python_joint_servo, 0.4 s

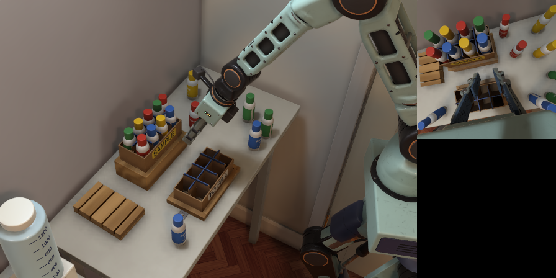R joints 3 28 -12 123 20 6 -11, 529 -132 130, 39 -15 -91, -36 -93 0, 38. Torso joints 371. Camera 373 817 1153, 8 -67 -74, -99 -15 3
arm.servo_j([0.045, 0.484, -0.211, 2.141, 0.347, 0.107, -0.185])
arm.gripper.move(0.038)
torso.move(0.371)

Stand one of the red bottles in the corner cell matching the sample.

arm.servo_j([0.480, 0.504, 0.043, 2.077, 0.285, 0.066, -0.370])
